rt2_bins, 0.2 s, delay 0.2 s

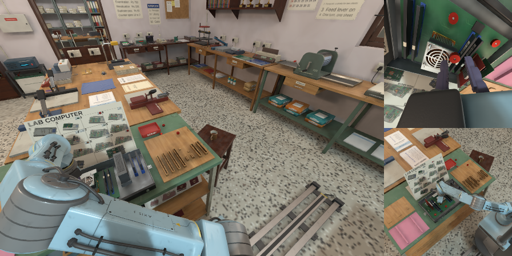R 552 350 114, 0 0 -100, -60 80 0, 30. Base. Camera 14 140 667, 67 -41 -62, -52 -85 0

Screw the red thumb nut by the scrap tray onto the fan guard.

0 148 93 130 128 126 181 150 128 128 128
